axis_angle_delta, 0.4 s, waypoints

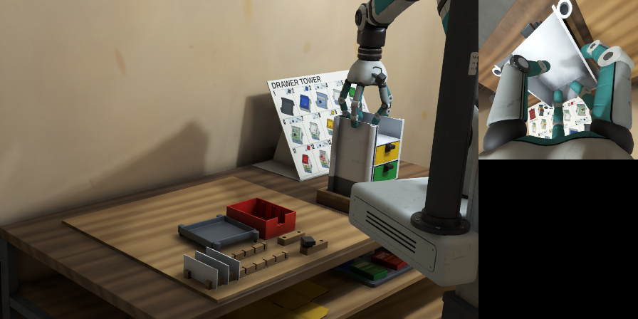R 675 -121 1031, 0 -1 -100, 92 39 0, 49, tips 0 -35 147, 61 -18 147, 19 25 147, -18 25 146, -61 -18 148. Base. Camera -932 890 1447, 89 -37 -28, -37 -93 5

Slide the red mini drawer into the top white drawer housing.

position: 0.0 0.0 -0.3; rotation: -0.72 -0.69 0.07 0.1; gripper: 2.8; thumb: 0.0 0.6 0.0; index: 1.5 -0.6 -0.1; middle: -0.7 -1.0 0.1; ring: 0.8 -1.1 0.1; little: -1.7 -0.7 -0.1
base: 0.0 0.0 0.0
